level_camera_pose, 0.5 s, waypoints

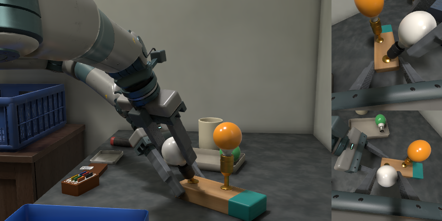R 23 232 790, 38 82 43, 75 0 -66, 59. L 53 321 839, 55 68 -49, -66 0 -75, 72. Camera 345, 0 17 98, 100 1 0
R506558447538582543575500434059 L513580460555568451434500425072

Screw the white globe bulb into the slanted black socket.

R506558448538582542478553418054 L513580460555568451434500425058
